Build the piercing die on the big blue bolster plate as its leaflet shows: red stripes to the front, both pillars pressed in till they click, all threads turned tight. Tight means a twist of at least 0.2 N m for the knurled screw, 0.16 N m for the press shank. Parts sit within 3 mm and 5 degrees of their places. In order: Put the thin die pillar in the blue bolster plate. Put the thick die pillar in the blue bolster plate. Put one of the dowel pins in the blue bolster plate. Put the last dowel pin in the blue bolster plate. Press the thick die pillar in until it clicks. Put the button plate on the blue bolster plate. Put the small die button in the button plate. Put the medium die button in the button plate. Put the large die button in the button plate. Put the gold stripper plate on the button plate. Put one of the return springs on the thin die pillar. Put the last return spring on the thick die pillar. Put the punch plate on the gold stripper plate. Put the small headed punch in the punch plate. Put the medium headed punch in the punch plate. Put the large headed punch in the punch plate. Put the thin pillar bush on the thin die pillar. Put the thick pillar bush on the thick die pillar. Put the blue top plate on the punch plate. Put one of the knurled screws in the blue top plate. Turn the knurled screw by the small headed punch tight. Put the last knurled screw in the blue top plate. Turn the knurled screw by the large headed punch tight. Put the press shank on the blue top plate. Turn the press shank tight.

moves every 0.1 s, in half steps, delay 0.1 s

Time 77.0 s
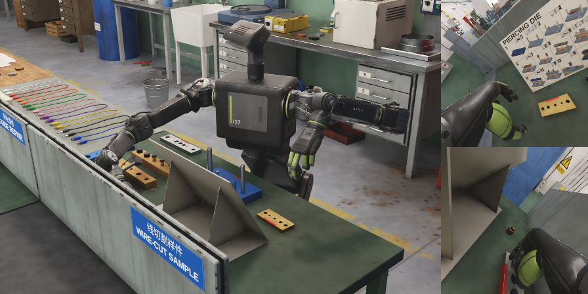C524 R429717607517596480559473424000t521544580i517548624m507543574r490540566l478539560e419674707 L555677617501600500567500574054t515489624i524421626m506418625r490460566l478461560e640654658

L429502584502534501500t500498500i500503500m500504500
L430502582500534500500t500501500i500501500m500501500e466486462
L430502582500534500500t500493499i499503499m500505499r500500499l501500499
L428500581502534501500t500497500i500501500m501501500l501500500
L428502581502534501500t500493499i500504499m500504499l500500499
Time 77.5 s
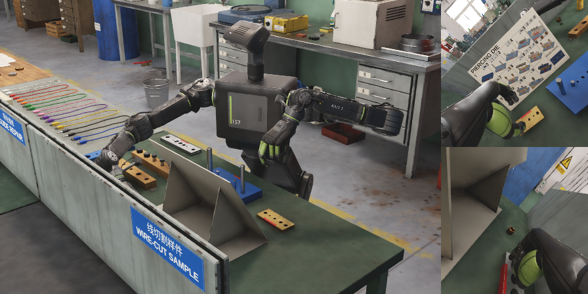C524 R429717607517596480559473424000t521544580i517548624m507543574r490540566l478539560e419674707 L534678641501600499589500545039t515481624i523427625m506427625r490460566l479461559e627650645

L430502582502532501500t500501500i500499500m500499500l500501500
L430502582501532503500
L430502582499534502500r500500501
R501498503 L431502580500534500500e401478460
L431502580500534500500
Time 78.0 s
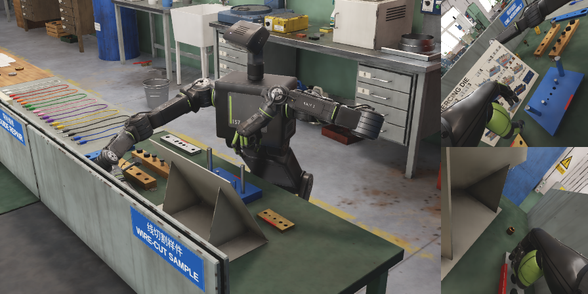C524 R429717607517596480559473424000t521544580i517548624m507543574r490540566l478539560e419674707 L516679661500600499598500518039t515480624i523426625m506426625r490460566l479461559e608647634

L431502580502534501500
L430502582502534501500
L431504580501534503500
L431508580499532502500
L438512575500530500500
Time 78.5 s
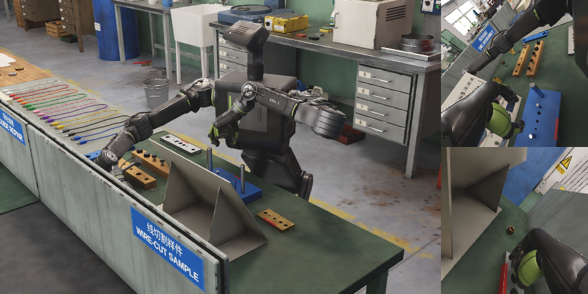C524 R429717607517596480559473424000t521544580i517548624m507543574r490540566l478539560e419674707 L497680684500600500599500485040t515481624i523426625m506426625r490460566l479461559e577643628

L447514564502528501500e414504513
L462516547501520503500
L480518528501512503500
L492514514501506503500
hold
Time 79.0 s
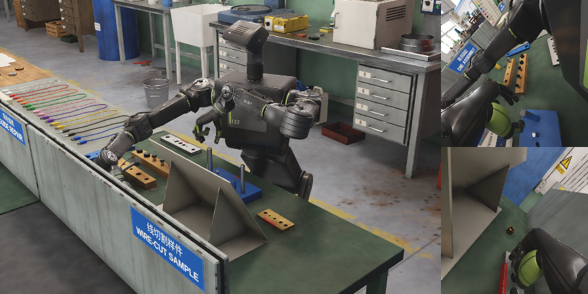C524 R429717608517596479559473424000t521544580i517548624m507543574r490540566l478539560e419674707 L484685699500600500593499464040t515481624i523426625m506426625r490460566l479461559e555644631

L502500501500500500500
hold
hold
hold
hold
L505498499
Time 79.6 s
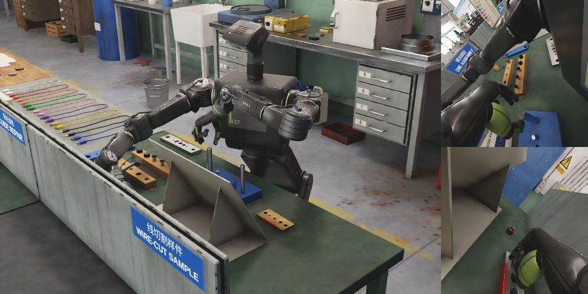C524 R429717608517596479559473424000t521544580i517548624m507543574r490540566l478539560e419674707 L483686699500600500593500463040t515481624i523426625m506426625r490460566l479461559e554645631

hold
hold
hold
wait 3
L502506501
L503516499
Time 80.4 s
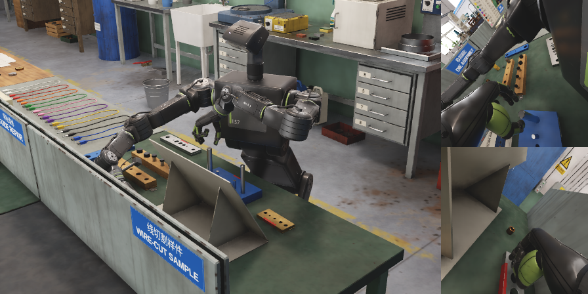C524 R429717608517596479559473424000t521544580i517548624m507543574r490540566l478539560e419674707 L484687699500600500593500463040t515481624i523426625m506426625r490460566l479461559e555645631

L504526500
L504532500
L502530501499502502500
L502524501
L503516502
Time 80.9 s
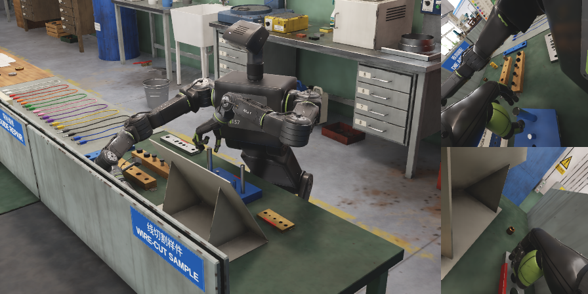C524 R429717607517596479559473424000t521544580i517548624m507543574r490540566l478539560e419674707 L484694699500600500593500462040t515481624i523426625m506426625r490460566l479461559e555650630

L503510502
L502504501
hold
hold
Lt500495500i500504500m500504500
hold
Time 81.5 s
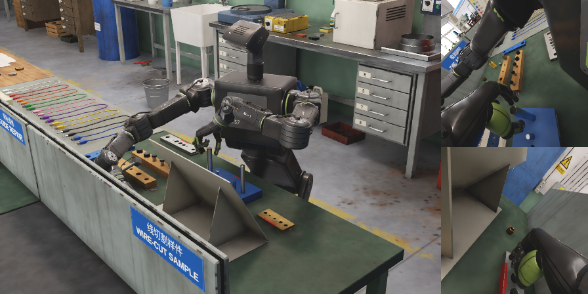C524 R429717607517596479559473424000t521544580i517548624m507543574r490540566l478539560e419674707 L484696699500600500593500463038t515480624i523427625m506427625r490460566l479461559e555652630

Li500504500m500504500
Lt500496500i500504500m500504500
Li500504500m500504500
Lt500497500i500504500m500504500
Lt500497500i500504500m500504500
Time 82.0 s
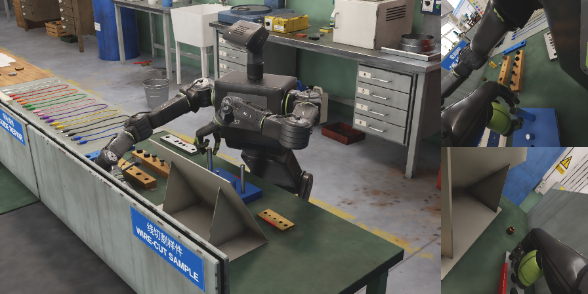C524 R429717608517596479559473424000t521544580i517548624m507543574r490540566l478539560e419674707 L484696699500600500593500463026t515474624i523433625m506433625r490460566l479461559e555652630

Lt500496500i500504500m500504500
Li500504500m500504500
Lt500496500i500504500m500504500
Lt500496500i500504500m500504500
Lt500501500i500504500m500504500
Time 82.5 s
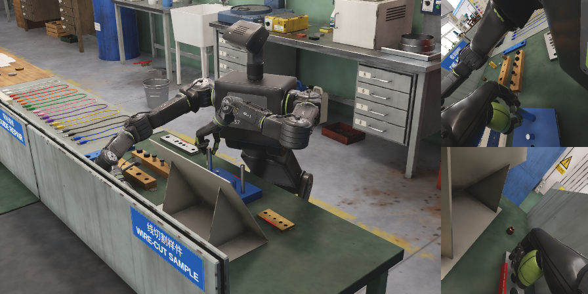C524 R429717607517596479559473424000t521544580i517548624m507543574r490540566l478539560e419674707 L484696699500600500593500462015t515470624i524440625m506439625r490460566l479461559e555652630

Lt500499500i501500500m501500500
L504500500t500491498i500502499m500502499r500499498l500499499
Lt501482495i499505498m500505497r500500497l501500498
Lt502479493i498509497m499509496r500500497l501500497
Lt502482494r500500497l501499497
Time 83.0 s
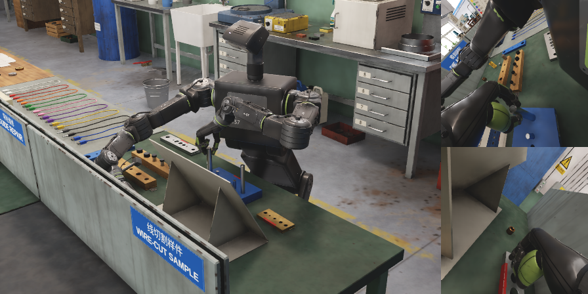C524 R429717607517596479559473424000t521544580i517548624m507543574r490540566l478539560e419674707 L484696699500600500593500462012t515467624i524440625m506440625r490460564l479461557e555652630

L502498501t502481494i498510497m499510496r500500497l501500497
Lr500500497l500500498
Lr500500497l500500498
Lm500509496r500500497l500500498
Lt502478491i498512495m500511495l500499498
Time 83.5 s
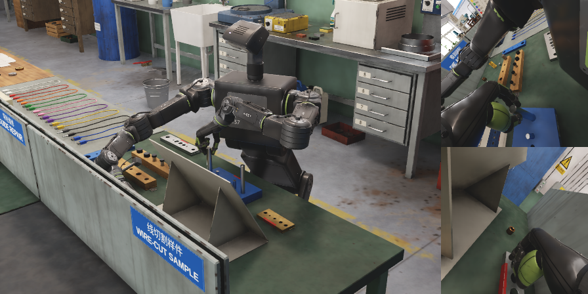C524 R429717607517596479559473424000t521544580i517548624m507543574r490540566l478539560e419674707 L484696699500600500593500463011t515467624i524441625m505441625r490460559l479461553e555652630

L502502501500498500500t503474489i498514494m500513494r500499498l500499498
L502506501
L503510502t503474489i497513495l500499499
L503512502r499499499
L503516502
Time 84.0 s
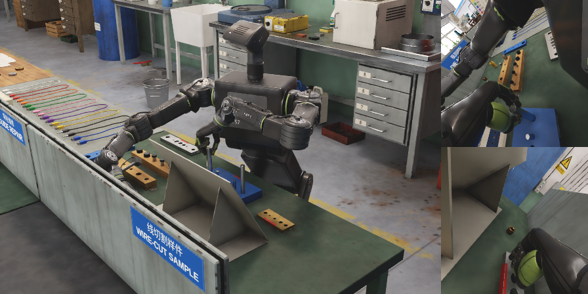C524 R429717608517596479559473424000t521544580i517548624m507543574r490540566l478539560e419674707 L484697699499600500593501463010t515467624i525442625m506441625r490459557l478459551e555652630

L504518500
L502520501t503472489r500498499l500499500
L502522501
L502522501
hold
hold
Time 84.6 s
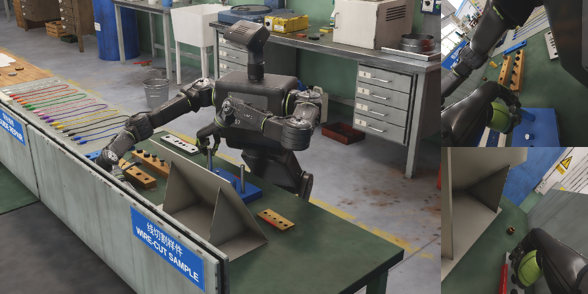C524 R429717607517596479559473424000t521544580i517548624m507543574r490540566l478539560e419674707 L484697699498600500593501463011t515468624i524443624m506442624r490457556l478458551e555653630

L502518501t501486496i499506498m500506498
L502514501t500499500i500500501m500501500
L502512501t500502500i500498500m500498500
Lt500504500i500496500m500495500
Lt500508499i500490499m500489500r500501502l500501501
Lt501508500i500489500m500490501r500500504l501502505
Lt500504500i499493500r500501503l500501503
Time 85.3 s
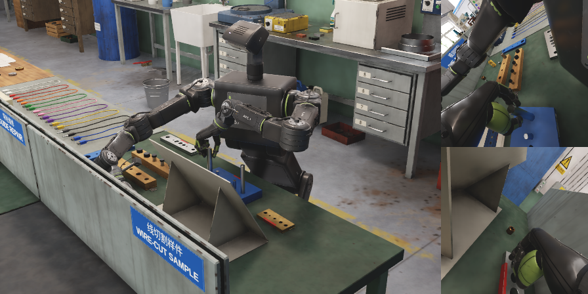C524 R429717607517596479559473424000t521544580i517548624m507543574r490540566l478539560e419674707 L484699699500600500593500463026t515475624i524435625m506434624r490458557l478459552e555653630

Li499497501r500503504l501502504
R491496504500504500500 L502486501r500502504l501502503
R472494509500508500500 L502462501r500502504l501501503
R454492515498512499500 L511442493500494500500r500500502
R443490518497514501500 L526434475500488500500r500500502l500500502
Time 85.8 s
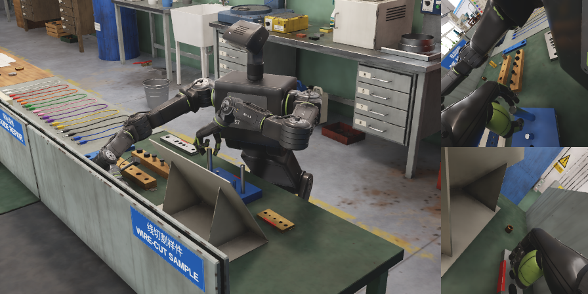C524 R424717608517596479556473421000t521544580i517548624m507543574r490540566l478539560e417674710 L484694699500600500593500464033t515477624i523430626m506430625r490460564l479461558e556649630

R449492517499512502500 L543442453500480500500
R464492511500510500500 L561462434501472498500r500500502e598476489
R482494508500506500500 L570480425501468498500
R494496503 L573488424500468500500
L571490423500468500500
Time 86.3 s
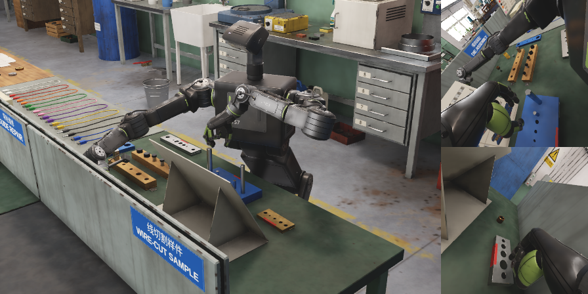C524 R414715611514596476548472417000t521544580i517548624m507543574r490540566l478539560e415674713 L496683685500600500599500484033t515477624i523430626m506430625r490460566l479461559e576644628

L570492422498466499500
L570492422498466499500
L571492423501468498500
L571494423501468498500
L569494424498466499500
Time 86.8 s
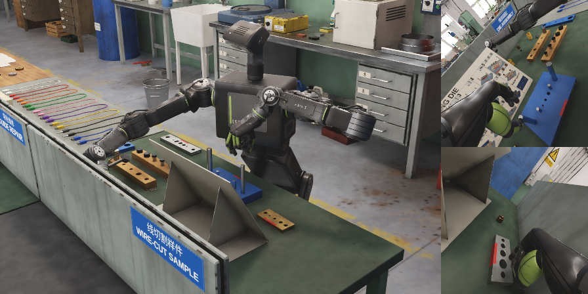C524 R413715611514596476548472417000t521544580i517548624m507543574r490540566l478539560e415674713 L517681660500600501598500519033t515477624i523430626m506430625r490460566l479461559e613649636

L569494424498466499500
R501498503 L570492422498468499500e576510553
L570492422499468497500e564506550
L569492424499466497500
L569492424500466500500
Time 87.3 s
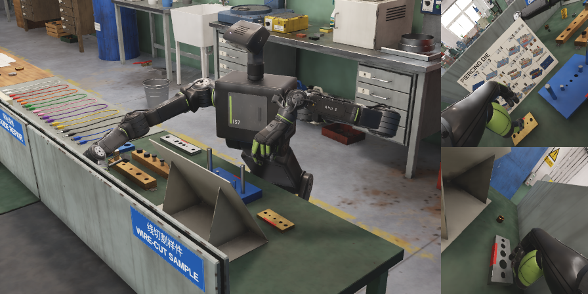C524 R414715611514596476548473417000t521544580i517548624m507543574r490540566l478539560e415674713 L536679638500600500587500549033t515477624i523430626m506430625r490460566l479461559e633652650

L569492424500468500500
L570492422498468499500
L567492423498466499500
L569492424498466499500
L569492424498466499500
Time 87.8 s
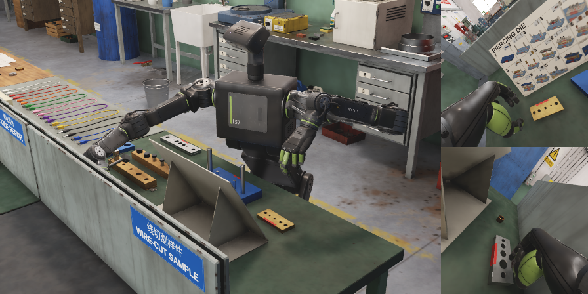C524 R414715611514596477548473417000t521544580i517548624m507543574r490540566l478539560e415674713 L555678616500600501568500574033t515477624i523430626m506430625r490460566l479461559e641654659

L563492430498470499500
L555494439498474499500
L543494453498478499500
L530496468498484499500
L516496484
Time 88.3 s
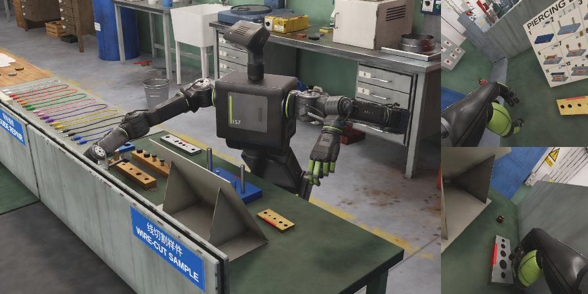C524 R414715611514596477549473417000t521544580i517548624m507543574r490540566l478539560e415674713 L569677600500600500548500587033t515477624i523430626m506430625r490460566l479461559e642655660

L506496494500498500500
hold
hold
hold
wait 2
L497496505
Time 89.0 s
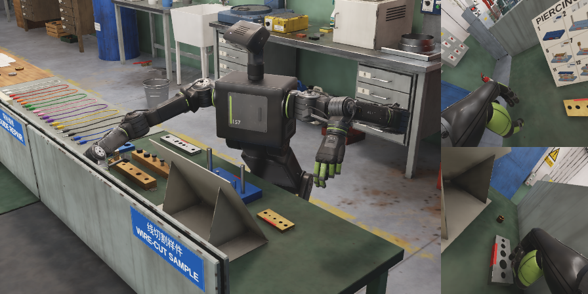C524 R414715611514596477548473417000t521544580i517548624m507543574r490540566l478539560e415674713 L571676597500600501546500589033t515477624i523430626m506430625r490460566l479461559e642655660

L496496507
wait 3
L499498502
hold
hold
R501508503
R498518503
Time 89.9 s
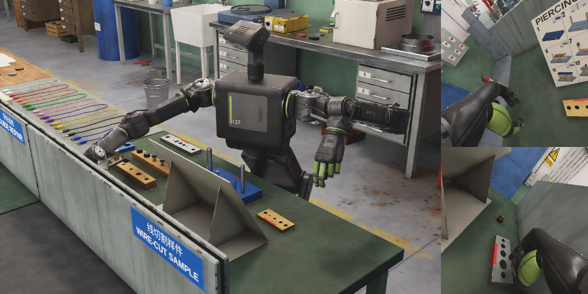C524 R414716611514596476549473417000t521544580i517548624m507543574r490540566l478539560e415674713 L571676598500600500546500589033t515477624i523430626m506430625r490460566l479461559e641655660

R498524503
R498524503497500501500
R499518502
R499512502
hold
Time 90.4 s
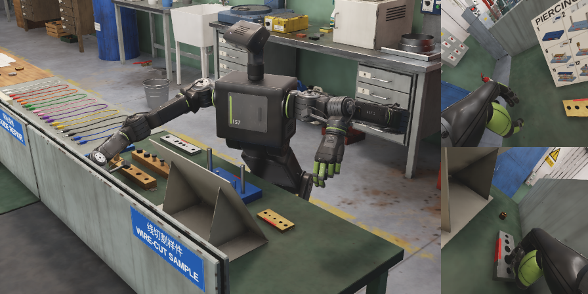C524 R413722611514596476549472417000t521544580i517548624m507543574r490540566l478539560e416677713 L570676598500600501546500589033t515477624i523430626m506430625r490460566l479461559e641655660

hold
hold
R501500503
R498504503502500501500
R498506503
R501506503
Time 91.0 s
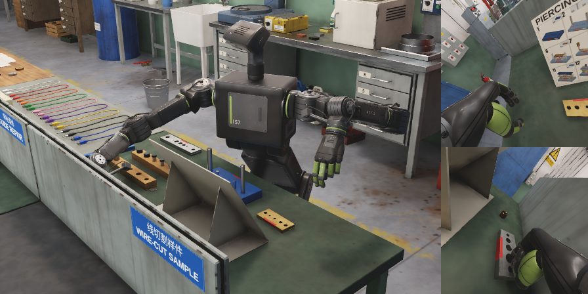C524 R413723612513596476549473417000t521544580i517548624m507543574r490540566l478539560e416678712 L571676598500600500546500589033t515477624i523430626m506430625r490460566l479461559e641655660

R501506503
R499506502
R499504502
hold
hold
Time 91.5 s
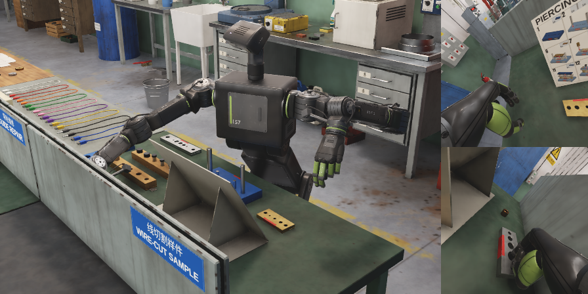C524 R413725611513596476549473417000t521544580i517548624m507543574r490540566l478539560e417679712 L571676598500600501546500589033t515477624i523430626m506430625r490460566l479461559e641655660

R500498516e488496514
R500500528
R499498541499500497500
R499500550i500498500
R492500555i500497499
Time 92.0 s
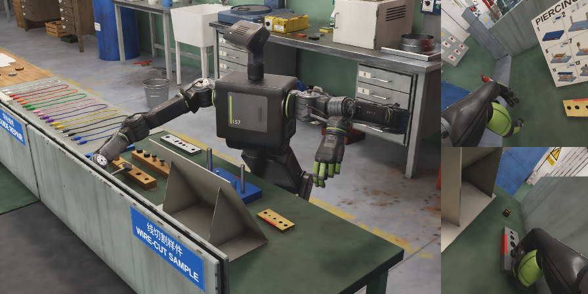C524 R414725617514596476548472417000t521544580i516554626m507543574r490540566l478539560e411679721 L571677598500600501546500589033t515477624i523430626m506430625r490460566l479461559e642655660

R485500554i501495499
R476502551i501493498
R466502543i501492498
R461500540i502489497
R458500541i502489496
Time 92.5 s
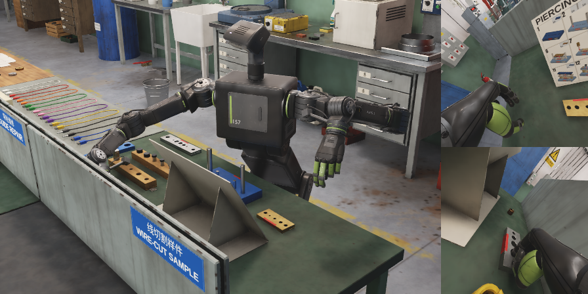C524 R409725628515596476548472417000t521544580i516554626m507543574r490540566l478539560e408680730 L571676598500600500546500589033t515477624i523430626m506430625r490460566l479461559e642655660

R460500542i502491497
R462500543i501492497e490492526
R464500544
R464500544
R464500544
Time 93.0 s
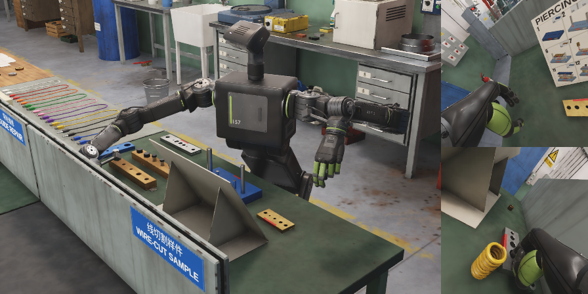C524 R400725638514596476548472417000t521544580i517548625m507543574r490540566l478539560e405679738 L571676598500600501546500589033t515477624i523430626m506430625r490460566l479461559e641655660

R464498544
R465498542i501494498
R467498541
R467498541i501497499
R466500543i501496499
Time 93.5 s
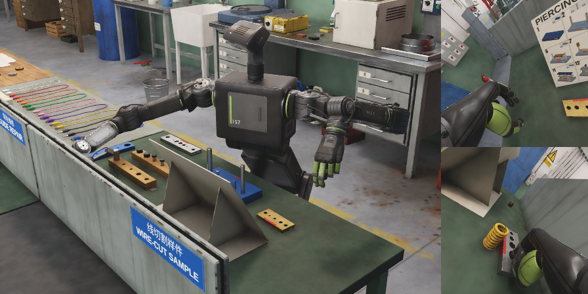C524 R391725649515596476548472417000t521544580i518545624m507543574r490540566l478539560e403678745 L570676598500600500546500589033t515477624i523430626m506430625r490460566l479461559e641655660

R467500541
R470498540i500498499
R472498537
R474498533i500498499
R481498526i500496499
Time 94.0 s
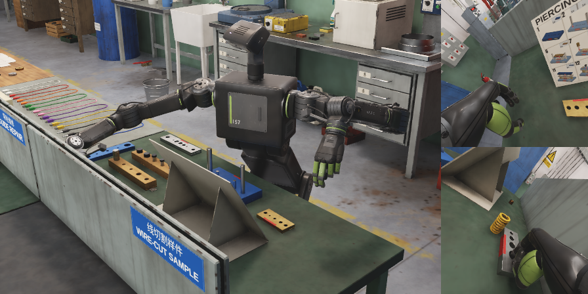C524 R382726660514596476548472417000t521544580i518546624m507543574r490540566l478539560e403678750 L570676598500600500546500589033t515477624i523430626m506430625r490460566l479461559e641655660

R487498518
R497498505i500498499e499492502
R504500498i500499499
Ri500499500
hold
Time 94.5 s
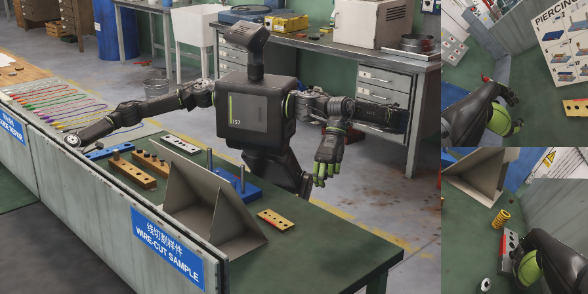C524 R379726663515596476548472417000t521544580i518545623m507543574r490540566l478539560e402677751 L570676598500600501546500589033t515477624i523430626m506430625r490460566l479461559e641655660

hold
Ri499502501
R503496499
Ri500502501
R503496499
hold
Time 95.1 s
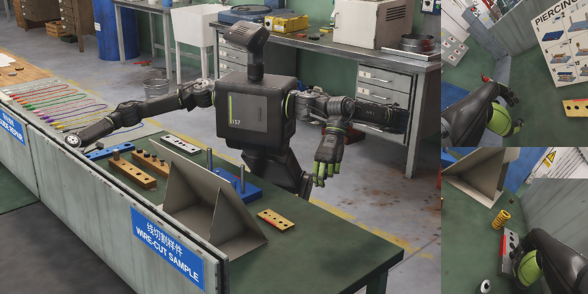C524 R380726662515596477548472417000t521544580i517547624m507543574r490540566l478539560e402677751 L570676598500600500546500589033t515477624i523430626m506430625r490460566l479461559e641655660

hold
hold
R502476501
R501454503
R501440503
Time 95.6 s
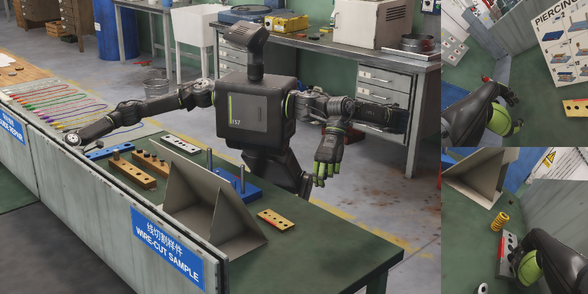C524 R380721662514596476548472417000t521544580i518548625m507543574r490540566l478539560e402675752 L570676598500600500546500589033t515477624i523430626m506430625r490460566l479461559e641655660

R502442504
R501464503
R502486501
hold
hold
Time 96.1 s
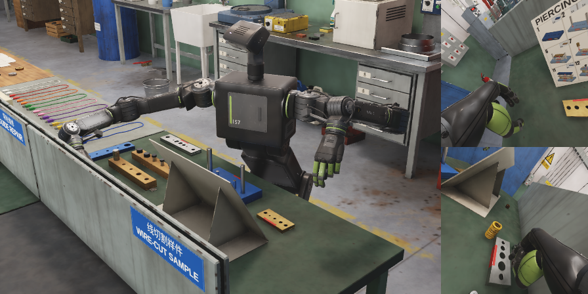C524 R380713662515596477548472417000t521544580i518548625m507543574r490540566l478539560e401672753 L570676598500600500546500589033t515477624i523430626m506430625r490460566l479461559e641655660

hold
R501498503
R500498504
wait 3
Rt500500502i499503501m500500501
Rt499498518i499517504m499501512
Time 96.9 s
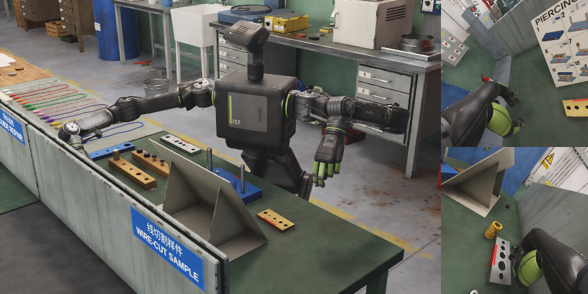C524 R380713663515596476548472417000t521544580i518548625m507543574r490540566l478539560e401672753 L570676598500600500546500589033t515477624i523430626m506430625r490460566l479461559e641655660

R501498503t497481538i501537504m498513534
Rt496458540i504542501m499544547l501500500
Rt496448523i505534497m501557536
Rt498464505i506524495m502545515
Rt499483498m501524501
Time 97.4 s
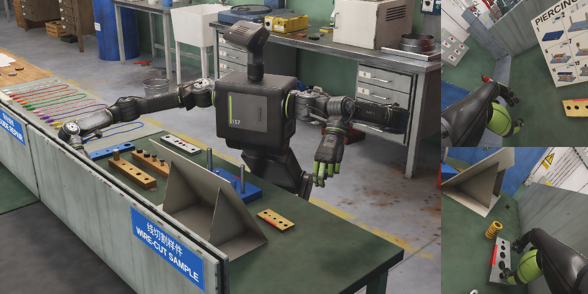C524 R380713663515596476548472417079t516499625i521594628m506591626r490540566l478539560e401672753 L570676598500600500546500589033t515477624i523430626m506430625r490460566l479461559e641655660

Rt499493498
hold
hold
hold
Ri500503499
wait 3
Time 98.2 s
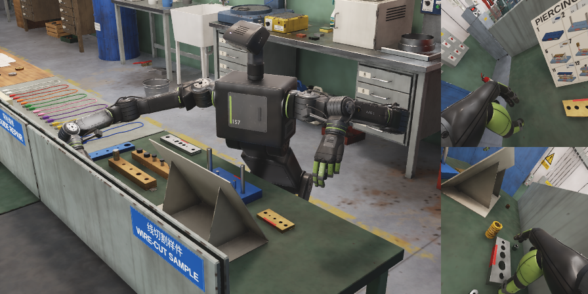C524 R380713663515596476548472417096t515488623i524604625m506606625r490540566l478539560e401672753 L570676598500600500546500589033t515477624i523430626m506430625r490460566l479461559e641655660

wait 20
R503500499500508500500t500510501i500488500m500488500
R504500498502518501500
R505500499505526503500t500509501i500494500m500489500
R506502497507532504500i500501500m500499500
R508502498507534504500t500508501i500497500m500497500r500500499
